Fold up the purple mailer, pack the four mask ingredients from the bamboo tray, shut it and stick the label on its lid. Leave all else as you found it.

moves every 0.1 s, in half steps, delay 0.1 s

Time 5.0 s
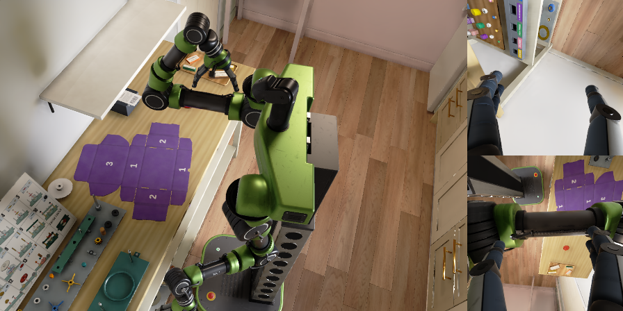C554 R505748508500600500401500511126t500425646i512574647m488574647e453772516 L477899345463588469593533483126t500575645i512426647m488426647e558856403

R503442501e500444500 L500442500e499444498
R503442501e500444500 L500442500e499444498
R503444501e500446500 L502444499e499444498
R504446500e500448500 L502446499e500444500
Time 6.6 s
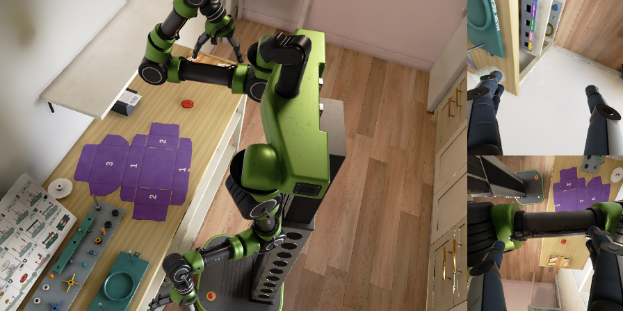C554 R505716508500600500401500511126t500425646i512574647m488574647e453739516 L477867345463588469593533483126t500575645i512426647m488426647e559821403

hold
R502492499497500483500t500502500i500498500m500498500 L487490505500500504500t500497500i500503500m500503500
R500488500496500468500t500511500i500489500m500489500 L472484511499502507500t500489500i500511500m500511500
R497484499492500454500t500512500i500488500m500488500 L460478518501502511500t500488500i500512500m500512500
R494484501492500449500t500511499i500489499m500489499 L455478521501502511500t500489500i500511500m500511500
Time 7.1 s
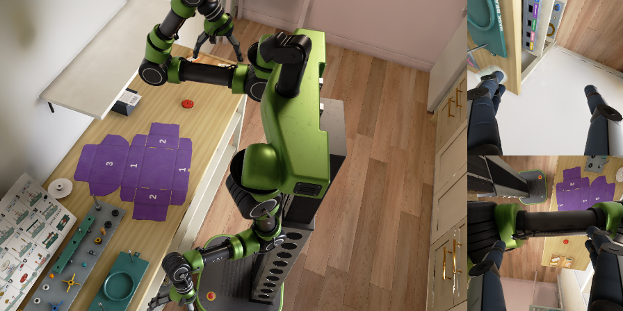C554 R505715508507600499401507511125t500428646i512570647m488570647e453741516 L476866346462587470592535483124t500571646i512430647m488430647e558821402

R491484500492500449500t500510499i500490499m500490499 L455478523501504511500t500489500i500511500m500511500
R489484501492500449500t500511500i500489500m500489500 L456476525501504511500t500489500i500511500m500511500
R489484501492500449500t500512500i500488500m500488500 L459476525503504510500t500489500i500511500m500511500
R487484501492500449500t500513500i500487500m500487500 L460476527504502511500t500489500i500511500m500511500
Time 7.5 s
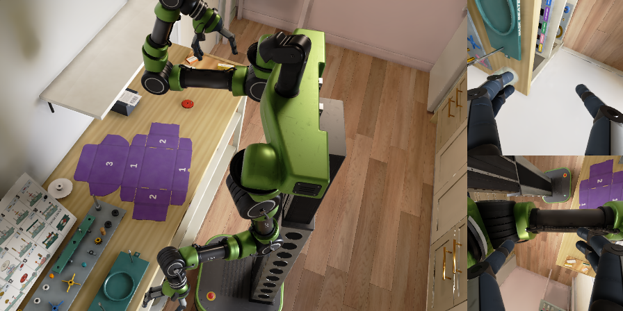C554 R504713508535594495407535510095t500443645i512555646m488555646e455751515 L468863349456585471590540482095t500557646i512445647m488445647e556822399

R485484502494500448500t500512500i500488500m500488500 L461478529504502511500t500489500i500511500m500511500
R480486502493500447500t500512500i500488500m500488500 L459480530503502510500t500489500i500511500m500511500
R477486504493500447500t500512500i500488500m500488500 L460480532503504510500t500489500i500511500m500511500
R474488503492500449500t500512500i500488500m500488500 L460480532505504509500t500488500i500512500m500512500
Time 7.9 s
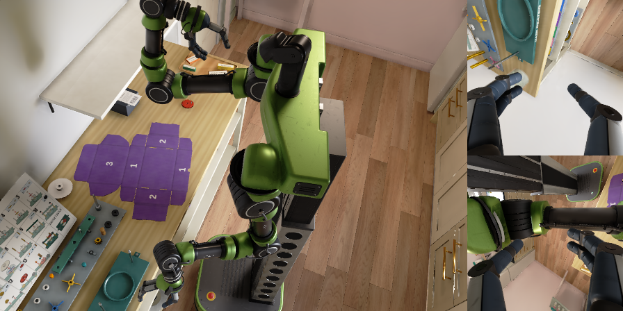C554 R501710508560579491421561508067t500457645i512541647m488541647e458762514 L461859354451583473587545481069t500544646i512457647m488457647e554823397

R471488502492500449500t500512500i500488500m500488500 L463480532505504509500t500488500i500512500m500512500
R471490502492500449500i500492500m500492500 L465480531505502509500t500488500i500512500m500512500
R468492504494500448500t500509498i500493499m500493499 L467480535505502509500t500495499i500504499m500504499
R465494504494500448500t500503500i500497500m500497500 L465480536505502509500t500485495i500512497m500512497
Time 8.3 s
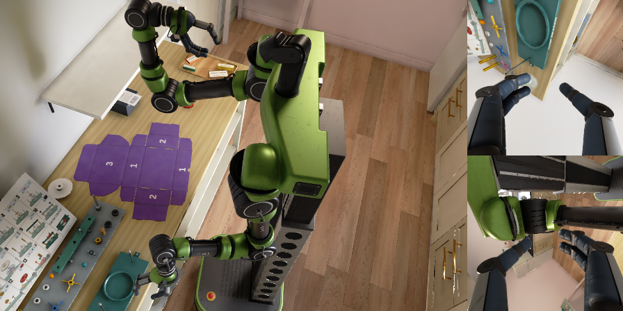C554 R496707509582555488445583505038t500472646i512527647m488527647e464776513 L454856360446581476584550481039t500528646i512472647m488472647e550824394

R464496505494500448500t500507498i500495499m500495499 L466482538505504509500t500497499i500502499m500502499
R461498504494500448500t500516495i500487497m500487497 L468482537505504509500t500488497i500510498m500510498
R459500505494500448500t500503500i500498500m500498500 L469484538505504509500t500503502i500499501m500499501
R456502504494498448500t500508498i500492498m500492498 L470484540505502509500t500495500i500504500m500504500
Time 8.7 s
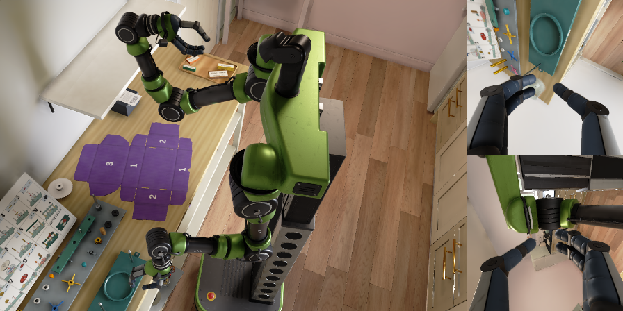C554 R491706510594532486468595502025t500480643i512522646m488522646e468784512 L449853365443579478582554481026t500521644i512478645m488478645e548824393

R456504504494498448500t500491503i500505502m500505502 L472484539507502508500t500506502i500497501m500497501
R455508505494498448500 L473486541507502508500i500498501m500498501
R453510506494500448500 L473486541507504508500
R450514505494500448500 L474488543507504508500
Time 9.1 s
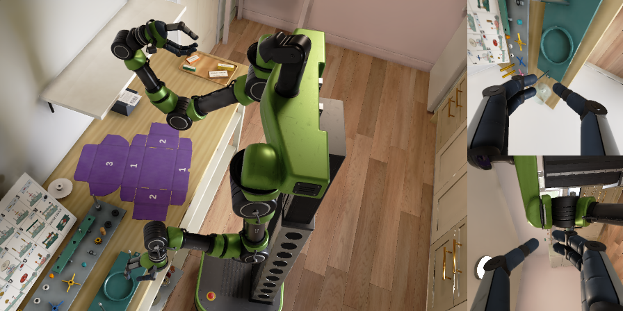C554 R484706510599503487497600498024t500479644i512520646m488520646e476793510 L443851372439577481579558482026t500522645i512479646m488479646e545824391

R450518505493500447500 L476488543507504508500
R449522503493500447500 L476490543506502506500
R449524503494498448500 L479490544506502506500
R449526503494498448500 L479490544507502505500
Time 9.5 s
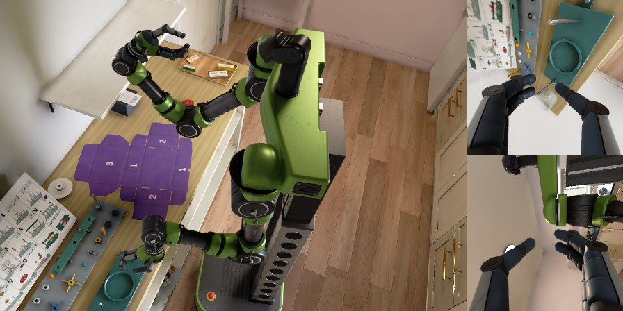C554 R475708511595473487526596495029t500476645i512523647m488523647e485803509 L439849379436575485577562482029t500524645i512477646m488477646e543825391

R447530504494498448500 L480492546507504505500
R447534504494500448500 L480492546507504505500
R447538504494500448500 L483494547507504505500
R450542505494500448500 L483494547507502505500
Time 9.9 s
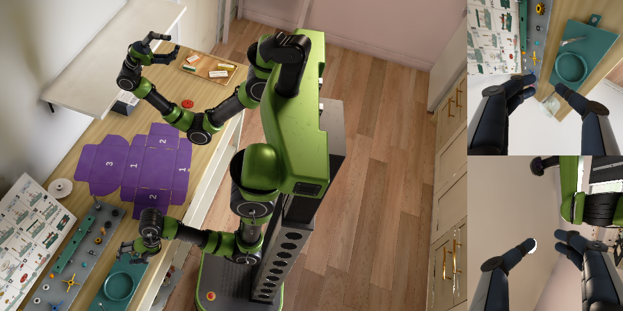C554 R466712512584447489553584492029t500476645i512523647m488523647e495810507 L435848386434574488575564484029t500524645i512477646m488477646e540825390

R452546504494498448500 L484494548507502505500
R452548504494498448500 L485496547507502505500
R453552502494498448500 L488496548509504504500
R454554503494500448500 L488498548509504504500
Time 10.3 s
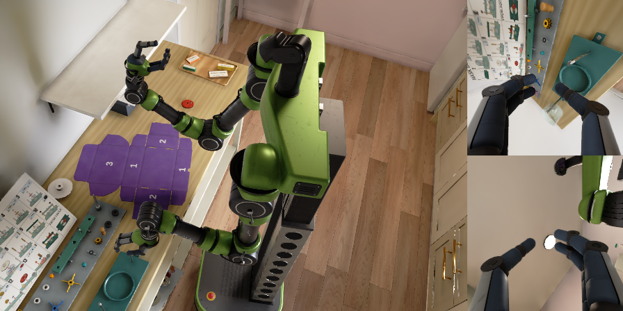C554 R456719513565424492575565490029t500476645i512523647m488523647e507817505 L432847394432573492573567485029t500524645i512477646m488477646e537825390

R455558502494500448500 L488498548
R457562501494498448500 L489498550506502503500
R462564501494498448500 L491498549508502502500
R463566500494498448500 L494500550508504502500
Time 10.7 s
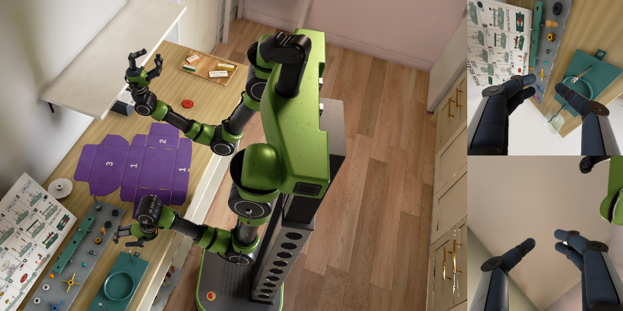C554 R448728513540409495591541488030t500476645i512523647m488523647e520821504 L430847402430572496571569487029t500524645i512477646m488477646e535825390

R466568501494498448500 L495500549508504502500
R468570500493498447500 L496502550508504502500
R472574500493498447500 L496500550508502502500
R474576499494498448500 L496502550508502502500
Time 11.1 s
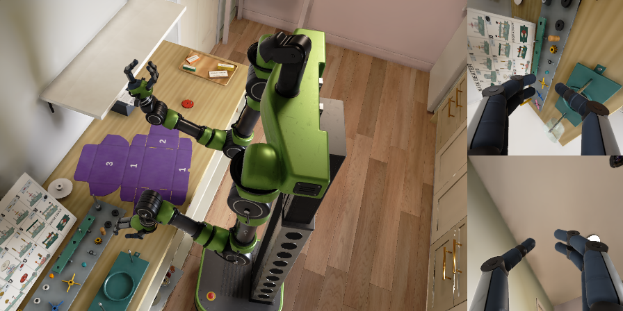C554 R440740514508400500599508488030t500476645i512523647m488523647e536825501 L428847411429571501570570489029t500524645i512477646m488477646e533825390

R477576497494498448500 L498502549508504502500
R480576497494498448500 L499502551508504502500
R485578497494498448500 L501502550508504502500
R487574498495498450500 L502502547507502501500
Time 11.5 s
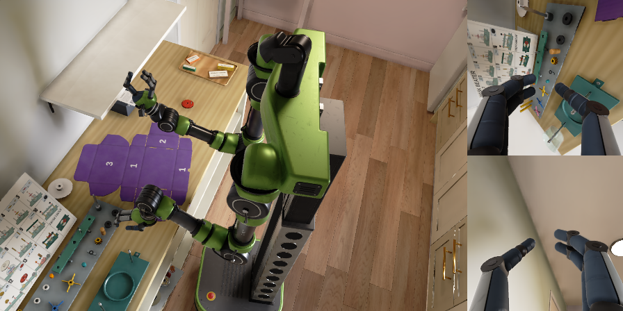C554 R435753514479402503597479490030t500476645i512523647m488523647e549825500 L427848420428570505569572491029t500524645i512477646m488477646e532825391

R494554497495500464500 L503502533
L502500520
L501500506503502501500
hold
